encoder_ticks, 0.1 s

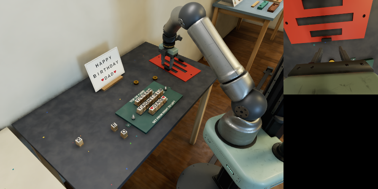R joints 66 48 -32 88 30 53 49, 69 -582 53, 0 1 -100, -39 92 1, 54. Torso joints 486. Base. Camera 594 367 786, -26 -69 -68, -93 36 0
2800,2600,1683,3049,2390,2650,2607,54,486,0,0,2048

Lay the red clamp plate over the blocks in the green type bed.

2827,2634,1689,3007,2398,2651,2602,54,486,0,0,2048
